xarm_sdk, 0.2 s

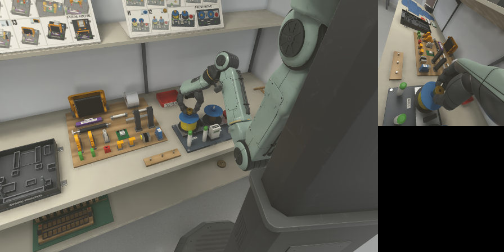R 458 180 132, 0 0 -100, 32 95 0, 21, tips 20 33 148, 31 72 150, 8 73 150, -14 52 67. Base. Camera -332 297 747, 74 -11 -67, -10 -99 6
arm.set_servo_cartesian([457.6, 179.8, 131.5, 179.9, -0.1, 161.2])
arm.set_gripper_position(152)
arm.move_thumb(19.6, 32.6, 148.3)
arm.move_index(31.3, 71.8, 149.5)
arm.move_middle(7.8, 72.9, 149.6)
arm.move_ring(-14.2, 51.8, 67.1)
base.move(0.0, 0.0, 0.0)

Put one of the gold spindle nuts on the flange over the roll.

arm.set_servo_cartesian([457.6, 179.8, 130.4, 179.9, -0.1, 154.9])
arm.set_gripper_position(42)
arm.move_thumb(22.5, 59.5, 139.4)
arm.move_index(28.6, 59.0, 144.9)
arm.move_middle(7.1, 59.7, 143.5)
arm.move_ring(-14.2, 51.9, 67.2)
base.move(0.1, 0.0, 0.0)
